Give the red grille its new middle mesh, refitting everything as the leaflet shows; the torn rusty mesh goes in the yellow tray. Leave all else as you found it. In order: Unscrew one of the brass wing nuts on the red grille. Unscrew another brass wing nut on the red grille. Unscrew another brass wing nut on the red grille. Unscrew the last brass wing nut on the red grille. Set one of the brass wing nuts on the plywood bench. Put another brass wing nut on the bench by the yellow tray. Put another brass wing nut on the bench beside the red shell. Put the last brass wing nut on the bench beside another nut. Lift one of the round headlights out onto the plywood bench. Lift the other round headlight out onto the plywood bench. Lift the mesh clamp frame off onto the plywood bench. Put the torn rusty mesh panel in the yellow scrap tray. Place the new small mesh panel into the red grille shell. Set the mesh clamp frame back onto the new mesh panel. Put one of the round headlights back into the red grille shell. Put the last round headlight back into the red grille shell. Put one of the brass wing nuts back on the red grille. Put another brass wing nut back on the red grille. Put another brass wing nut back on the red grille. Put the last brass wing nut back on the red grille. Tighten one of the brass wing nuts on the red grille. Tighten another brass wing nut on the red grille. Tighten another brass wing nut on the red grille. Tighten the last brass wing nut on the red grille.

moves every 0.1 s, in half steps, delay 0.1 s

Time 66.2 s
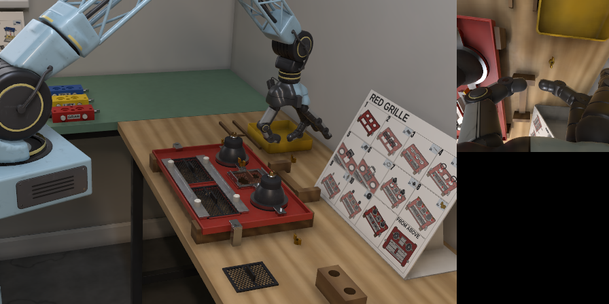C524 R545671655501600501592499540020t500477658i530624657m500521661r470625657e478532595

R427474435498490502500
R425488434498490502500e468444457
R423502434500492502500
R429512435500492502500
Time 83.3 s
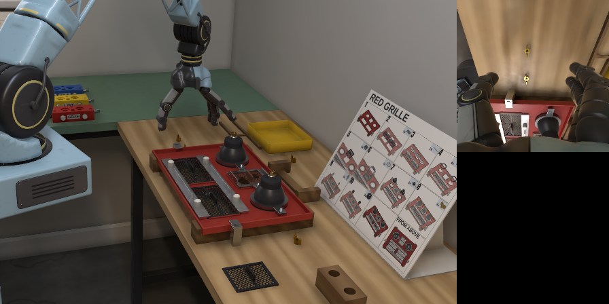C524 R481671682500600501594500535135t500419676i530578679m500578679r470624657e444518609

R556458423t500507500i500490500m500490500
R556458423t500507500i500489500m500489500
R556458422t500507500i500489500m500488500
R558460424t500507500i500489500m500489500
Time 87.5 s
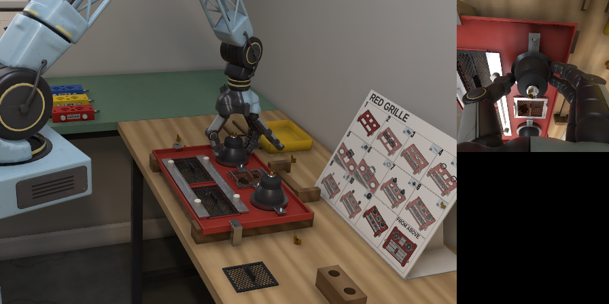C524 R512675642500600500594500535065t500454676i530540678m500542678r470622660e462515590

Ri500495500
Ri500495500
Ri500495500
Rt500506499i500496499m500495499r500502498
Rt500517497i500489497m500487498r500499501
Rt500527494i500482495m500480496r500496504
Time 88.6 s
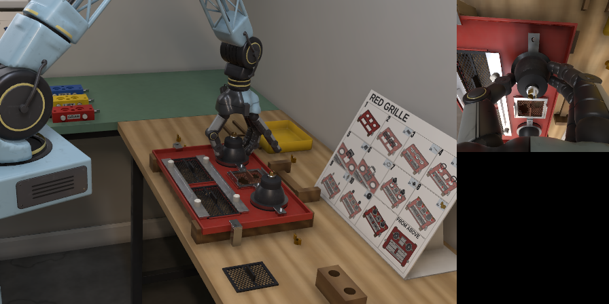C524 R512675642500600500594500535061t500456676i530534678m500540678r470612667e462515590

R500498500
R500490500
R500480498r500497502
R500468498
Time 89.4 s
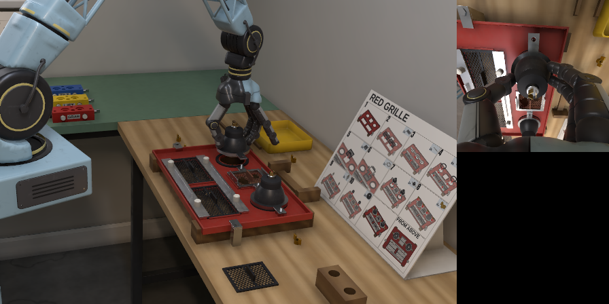C524 R512666644500600500594500535061t500456676i530534678m500540678r470604672e458511588

R485490597r500500499
R483498607r500497501
R483500607r500495502
R483500607r500494503
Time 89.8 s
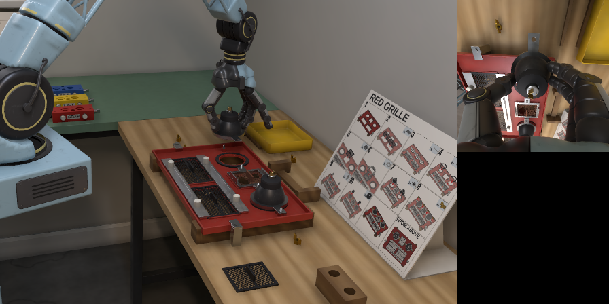C524 R508663663500600499594500535061t500456676i530534678m500540678r470603672e455515597

R484506603r500494503
R486536583r500494503e509550549
R491566557
R496570530
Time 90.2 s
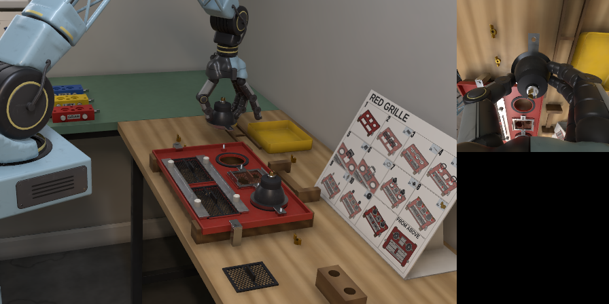C524 R504666685500600499594500535061t500456676i530534678m500540678r470597676e455525609

R498556512
R500538500
R501524496
R500512498
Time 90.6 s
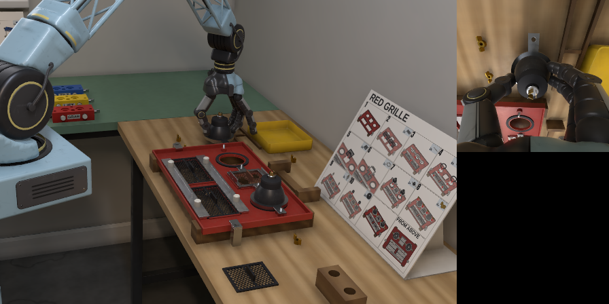C524 R503679689500600499594500535061t500456676i530534678m500540678r470595677e457533615

hold
hold
hold
hold
Rt500522495i500484496m500483496
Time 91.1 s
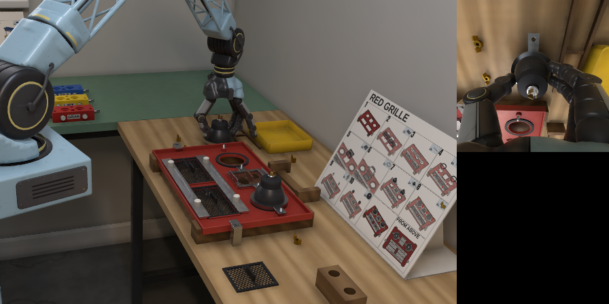C524 R503681689500600500594500535061t500456676i530534678m500540678r470595677e458534615

Rt500507499i500494499m500494499
Rt500499500i500501500m500501500
hold
Rm500501500
Rt500499500i500501500m500501500
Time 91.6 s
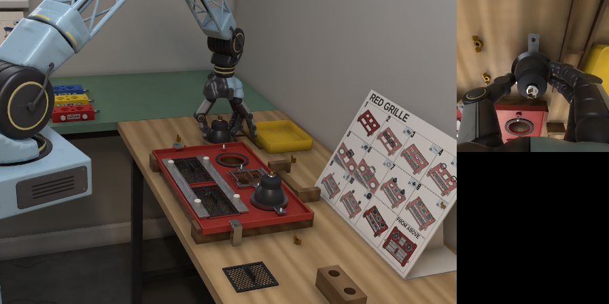C524 R503681689500600500594500535064t500454676i530535678m500542678r470595677e458534615

Rt500497500i500503500m500503500
Rt500493500i500509500m500506500r500510495
Rt500490500i500515500m500509500r500517491
Rt500493500r500519489
Rt500497500i500508500r500516489
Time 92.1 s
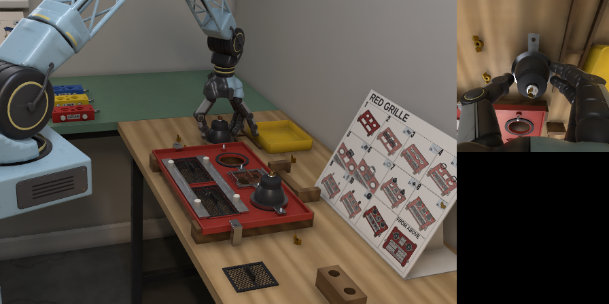C524 R503681689500600500594500535075t500449676i530543678m500547678r470603672e458534615

Rt500501500r500512491
Rt500501500r500510492
hold
Rr500503497
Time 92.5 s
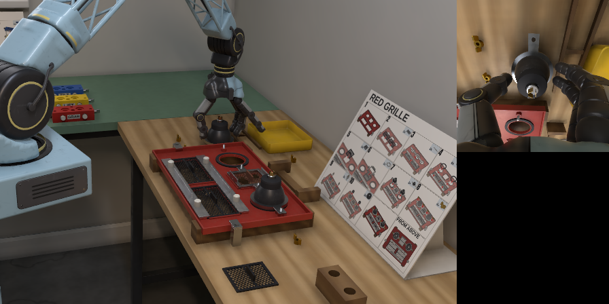C524 R503681689500600500594500535082t500446676i530551678m500551678r470621660e458534615

hold
R500496500r500501499
R500474500r500504496
R500448500
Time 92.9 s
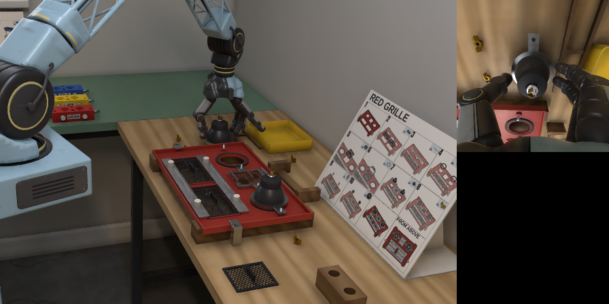C524 R503681689500600500594500535082t500446676i530551678m500551678r470621660e458534615

R500430498r500504496
R501426494r500504496
R505434473r500503497
R513450445
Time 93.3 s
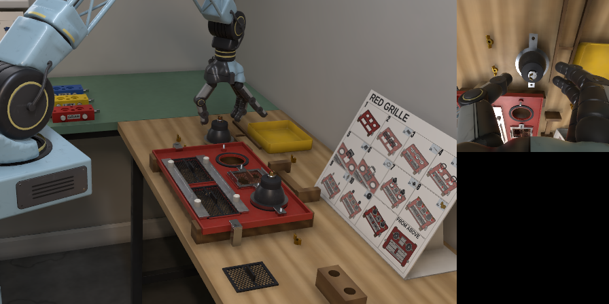C524 R503667688500600500594500535082t500446676i530551678m500551678r470622660e455526610

R522470421
R527486404
R527492395
R527492395r500503497
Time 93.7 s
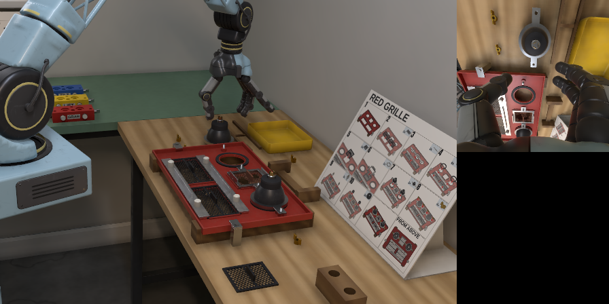C524 R508660673500600500594500535082t500446676i530551678m500551678r470621660e455517600

R527492395
R527494395
R527494395r500503497
R527492397
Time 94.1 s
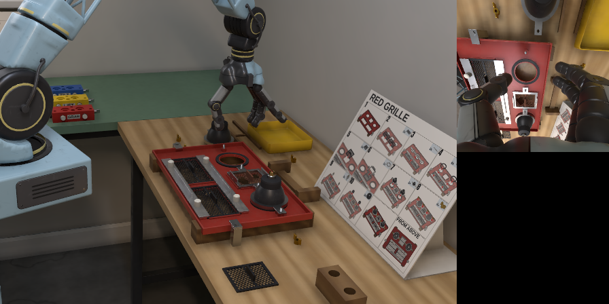C524 R514658650500600500594500535082t500446676i530551678m500551678r470620661e457509587

R527492397r500503497
R529494396r500503497
R529494396r500503497
R527492395r500503497
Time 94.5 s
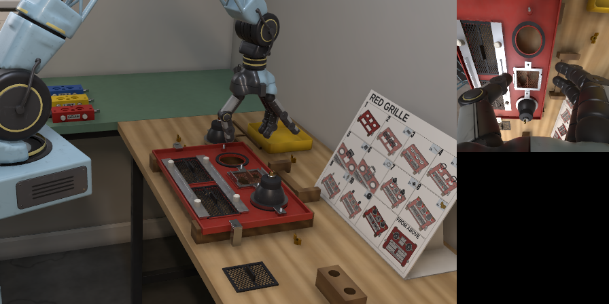C524 R521657627500600500594500535082t500446676i530551678m500551678r470618663e458504575

R525492395r500503497
R527492397
R527494397r500505496
R526494399r500506495
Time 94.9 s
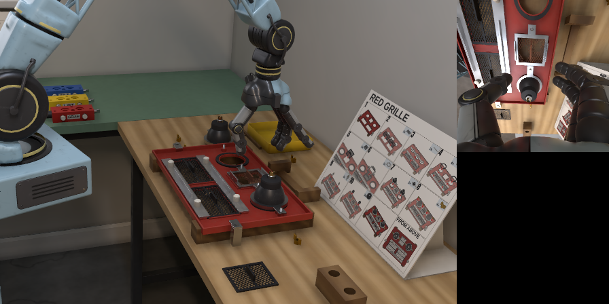C524 R528655604500600501594500535082t500446676i530551678m500551678r470616665e459501564

R521498414
R516502438r500505496
R508502469r500505496
R502500490r500505496
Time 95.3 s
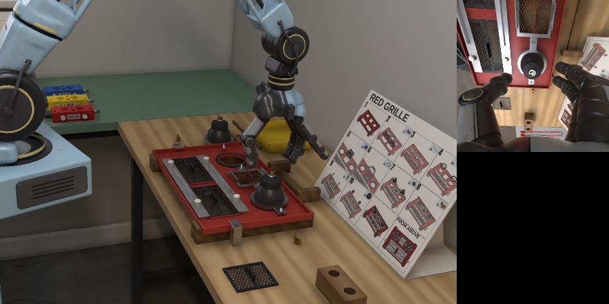C524 R533655586500600501594500535082t500446676i530551678m500551678r470619662e461499555

Rr500503497
hold
R500504500
R500522500e518510500
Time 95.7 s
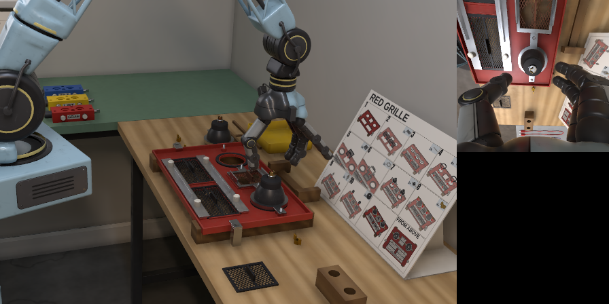C524 R533655585500600500594500535082t500446676i530551678m500551678r470624658e461499555

R502542500
R502560500
R500564502
R498556502
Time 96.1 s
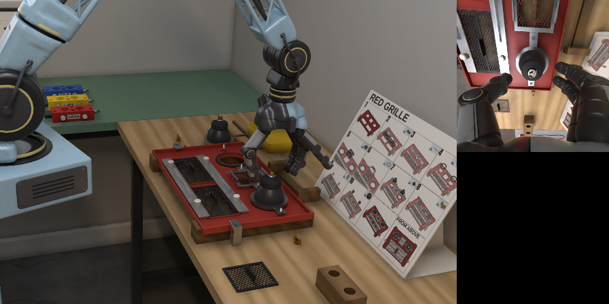C524 R534663585500600500594500535082t500446676i530551678m500551678r470625657e467503556

R500542500
R500530500
R500522500
R500512500
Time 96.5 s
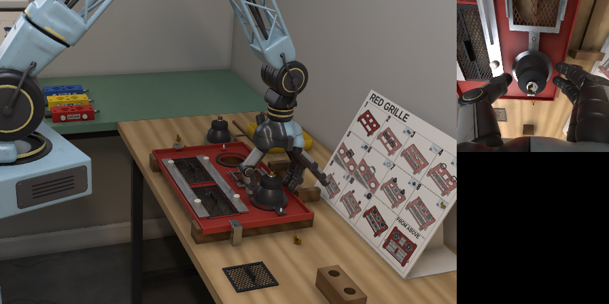C524 R534673585500600500594500535082t500446676i530551678m500551678r470625657e473508559

hold
R498500500
Rt500502500i500498500m500498500
R500500500t500505500i500495500m500495500
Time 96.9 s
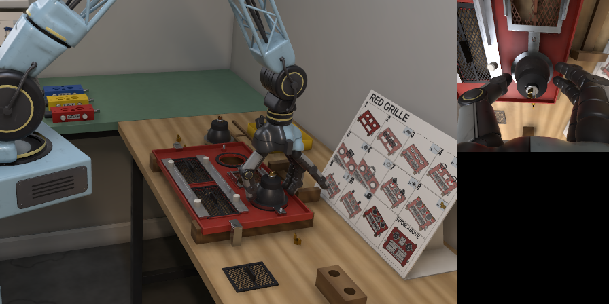C524 R534675585500600500594500535082t500446676i530551678m500551678r470625657e474509559

hold
Rt500505500i500495500m500495500
Rt500505500i500495500m500495500
Rt500505500i500495500m500495500
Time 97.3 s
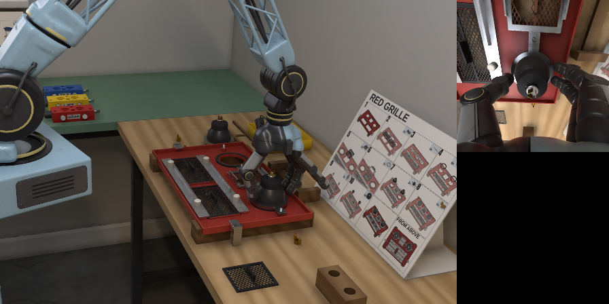C524 R534675585500600500594500535073t500450676i530546678m500547678r470625657e474509559

Rt500505500i500495500m500495500
Rt500501500i500495500m500495500
Rt500499500i500495500m500499500
Ri500495500
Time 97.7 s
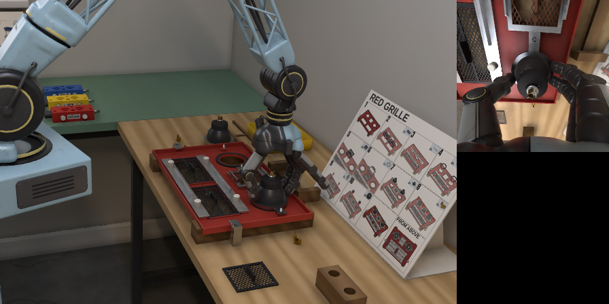C524 R534675585500600500594500535065t500454676i530541678m500542678r470625657e474509559

Ri500495500
Ri500495500
Ri500499500
Rt500510499i500493499m500492499r500497503
Rt500521496i500485496m500484497r500493506
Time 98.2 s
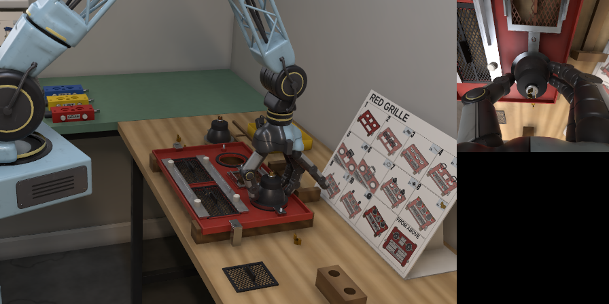C524 R534675585500600500594500535066t500452676i530536678m500542678r470625657e474509559

Rt500529493i500479494m500478495r500493506
Rr500492506
Rt500528493i500478494m500477495r500492506
Rr500492506
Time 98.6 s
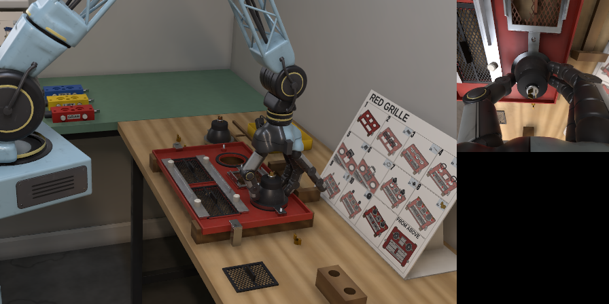C524 R534675585500600500594500535061t500456676i530534678m500540678r470617663e474509559

Rr500492505
Rt500528493r500492505
R500498500r500492505
R500490500r500492505
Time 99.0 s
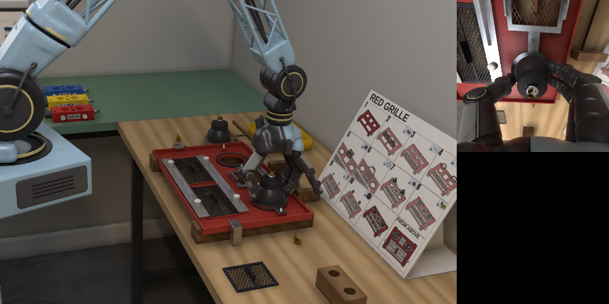C524 R534675585500600500594500535061t500456676i530534678m500540678r470607670e474509559

R500480500
R500470500
R498462502
R487454516
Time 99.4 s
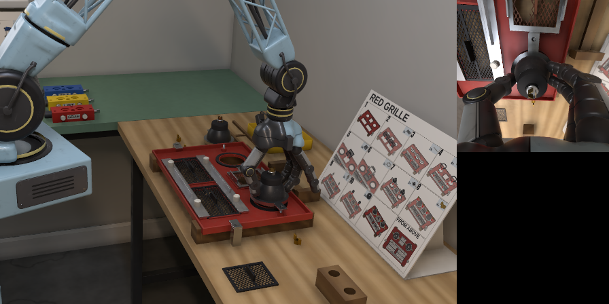C524 R534671585500600500594500535061t500456676i530534678m500540678r470600675e472507558

R473454533
R456470556
R440490576
R433500582
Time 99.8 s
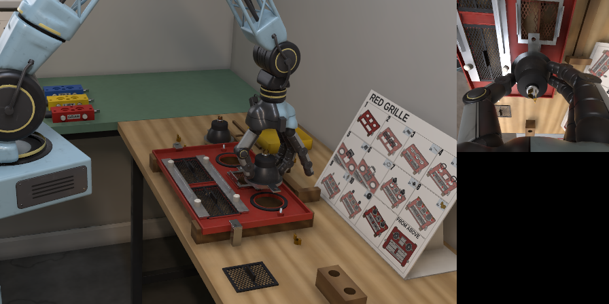C524 R528663592500600500594500535061t500456676i530534678m500540678r470599675e463502560

R432500584
R433498582
R432498584
R434498585
